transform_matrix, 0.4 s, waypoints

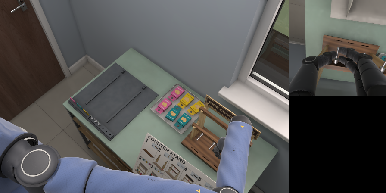R 655 -712 174, 1 0 -100, 8 100 0, 4, tips 0 -14 176, 15 13 178, -15 13 179. Base. Camera 18 -694 1620, 43 31 -85, 52 -85 -4
matrix: -0.997 0.080 0.014 0.655 0.080 0.997 0.000 -0.712 -0.014 0.001 -1.000 0.174; gripper: 0.004; thumb: 0.000 -0.014 0.176; index: 0.015 0.013 0.178; middle: -0.015 0.013 0.179
base: 0.000 0.000 0.000

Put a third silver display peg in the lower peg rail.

matrix: -0.997 0.080 0.015 0.659 0.080 0.997 -0.001 -0.713 -0.015 0.000 -1.000 0.174; gripper: 0.000; thumb: 0.000 -0.007 0.174; index: 0.015 0.009 0.176; middle: -0.015 0.006 0.176
